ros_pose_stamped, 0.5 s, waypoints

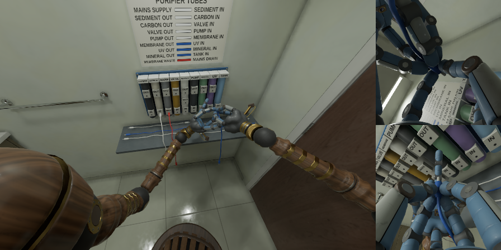R 715 -2 1127, 69 69 -22, -21 -10 -97, 12, tips 0 -16 180, 17 0 180, 0 15 180, -15 0 180. L 737 20 1120, 37 -67 65, 31 -57 -76, 7, tips 0 13 177, 116 0 177, 0 -14 178, -129 0 171. Base. Head 15 44. Camera 116 20 1586, 69 19 -70, 26 -97 0
right_pose: {position: {x: 0.7147, y: -0.0022, z: 1.1273}, orientation: {x: -0.710, y: 0.327, z: -0.218, w: 0.584}}
right_gripper: {position: 0.0115}
right_thumb: {thumb_x: 0.0000, thumb_y: -0.0160, thumb_z: 0.1797}
right_index: {index_x: 0.0165, index_y: 0.0003, index_z: 0.1803}
right_middle: {middle_x: 0.0000, middle_y: 0.0151, middle_z: 0.1802}
right_ring: {ring_x: -0.0151, ring_y: 0.0000, ring_z: 0.1800}
left_pose: {position: {x: 0.7370, y: 0.0198, z: 1.1202}, orientation: {x: -0.105, y: 0.407, z: -0.879, w: 0.226}}
left_gripper: {position: 0.0073}
left_thumb: {thumb_x: 0.0000, thumb_y: 0.0133, thumb_z: 0.1775}
left_index: {index_x: 0.1158, index_y: 0.0000, index_z: 0.1769}
left_middle: {middle_x: -0.0005, middle_y: -0.0136, middle_z: 0.1777}
left_ring: {ring_x: -0.1288, ring_y: 0.0000, ring_z: 0.1713}
base: {forward: 0.0000, left: 0.0000, turn_left: 0.000}
head: {pan: 0.263, tilt: 0.766}

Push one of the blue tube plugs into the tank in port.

right_pose: {position: {x: 0.7147, y: -0.0024, z: 1.1265}, orientation: {x: -0.710, y: 0.327, z: -0.218, w: 0.584}}
right_gripper: {position: 0.0000}
right_thumb: {thumb_x: 0.0000, thumb_y: -0.0064, thumb_z: 0.1746}
right_index: {index_x: 0.0022, index_y: 0.0002, index_z: 0.1730}
right_middle: {middle_x: 0.0003, middle_y: 0.0016, middle_z: 0.1725}
right_ring: {ring_x: -0.0025, ring_y: -0.0001, ring_z: 0.1731}
left_pose: {position: {x: 0.7368, y: 0.0192, z: 1.1205}, orientation: {x: -0.106, y: 0.407, z: -0.879, w: 0.226}}
left_gripper: {position: 0.0000}
left_thumb: {thumb_x: 0.0010, thumb_y: -0.0045, thumb_z: 0.1657}
left_index: {index_x: 0.1158, index_y: 0.0000, index_z: 0.1770}
left_middle: {middle_x: -0.0024, middle_y: 0.0115, middle_z: 0.1614}
left_ring: {ring_x: -0.1293, ring_y: 0.0000, ring_z: 0.1705}
base: {forward: -0.0001, left: -0.0001, turn_left: 0.000}
head: {pan: 0.261, tilt: 0.767}
